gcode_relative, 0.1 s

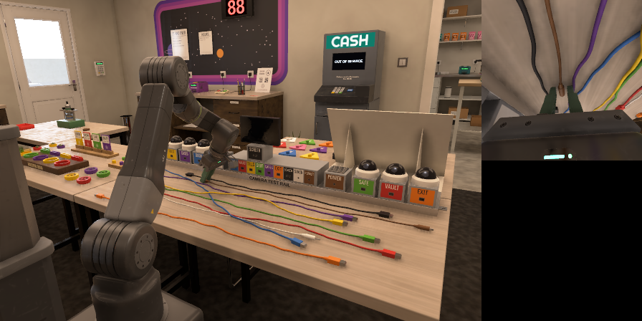R 620 225 17, 0 50 -87, -100 1 1, 21. Base. Camera -304 -561 453, 80 53 -29, 55 -84 -3

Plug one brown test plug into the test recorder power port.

G91 G1 X0.0 Y0.0 Z0.0 A0.0 B0.0 C0.0 S0.0
